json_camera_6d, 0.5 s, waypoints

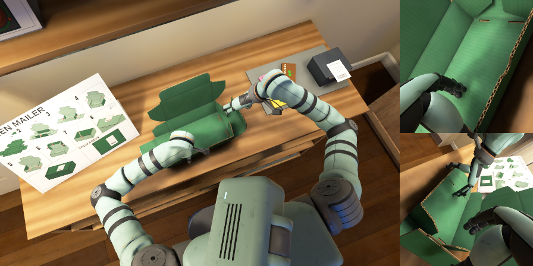R 136 -86 965, -1 15 99, -97 22 -4, 65, tips 13 1 105, 18 78 105, 3 79 105. L -44 69 1011, 5 62 78, 9 77 -63, 81, tips 14 7 102, 18 -89 104, 3 -89 105. Base. Camera 1826, -3 -33 -94
{"right": {"position": [0.136, -0.086, 0.965], "rotation": [0.223, 0.965, -0.142, -0.975, 0.219, -0.041], "gripper": 0.065, "thumb": [0.013, 0.001, 0.105], "index": [0.018, 0.078, 0.105], "middle": [0.003, 0.079, 0.105]}, "left": {"position": [-0.044, 0.069, 1.011], "rotation": [0.994, -0.105, 0.015, 0.091, 0.774, -0.626], "gripper": 0.081, "thumb": [0.014, 0.007, 0.102], "index": [0.018, -0.089, 0.104], "middle": [0.003, -0.089, 0.105]}, "base": [0.000, 0.000, 0.000]}

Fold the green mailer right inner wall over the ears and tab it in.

{"right": {"position": [0.165, -0.108, 0.977], "rotation": [-0.127, 0.837, -0.533, -0.992, -0.110, 0.064], "gripper": 0.053, "thumb": [0.013, 0.010, 0.105], "index": [0.018, 0.071, 0.105], "middle": [0.003, 0.074, 0.105]}, "left": {"position": [-0.044, 0.075, 1.022], "rotation": [0.995, -0.104, 0.007, 0.082, 0.742, -0.665], "gripper": 0.081, "thumb": [0.013, 0.006, 0.103], "index": [0.018, -0.089, 0.105], "middle": [0.005, -0.108, 0.101]}, "base": [0.000, 0.000, 0.000]}
